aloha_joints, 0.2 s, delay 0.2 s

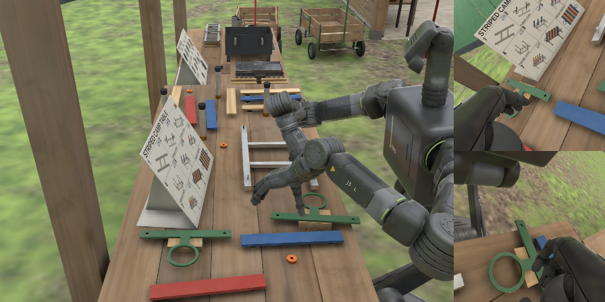R joints 62 36 -45 113 104 -100 -51, 346 -104 926, 0 -1 -100, -56 83 -1, 22, tips 16 20 106, 17 72 107, 6 43 74, -10 40 66, -21 39 59. L joints 103 61 -82 118 86 -67 25, 461 186 1008, 0 0 -100, -82 58 0, 96, tips 15 12 123, 21 -106 124, 4 -106 125, -13 -107 122, -28 -104 102. Torso joints 237. Base. Camera 625 1115 1717, -3 -86 -51, -100 4 -1
[1.802, 1.066, -1.432, 2.062, 1.494, -1.170, 0.433, 1.00, 0.015, 0.012, 0.123, 0.021, -0.106, 0.124, 0.004, -0.106, 0.125, -0.013, -0.107, 0.122, -0.028, -0.104, 0.102, 1.079, 0.623, -0.785, 1.970, 1.822, -1.751, -0.888, 0.23, 0.016, 0.020, 0.106, 0.017, 0.072, 0.107, 0.006, 0.043, 0.074, -0.010, 0.040, 0.066, -0.021, 0.039, 0.059, 0.237, 0.000, 0.000, 0.000]

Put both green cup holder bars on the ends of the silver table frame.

[1.786, 1.121, -1.433, 2.059, 1.511, -1.152, 0.371, 1.00, 0.015, 0.012, 0.123, 0.021, -0.106, 0.124, 0.004, -0.106, 0.125, -0.013, -0.107, 0.122, -0.028, -0.104, 0.102, 1.199, 0.367, -1.172, 1.772, 1.823, -1.756, -1.345, 0.25, 0.016, 0.019, 0.106, 0.016, 0.074, 0.108, 0.006, 0.043, 0.075, -0.010, 0.040, 0.067, -0.021, 0.039, 0.060, 0.237, 0.000, 0.000, 0.000]
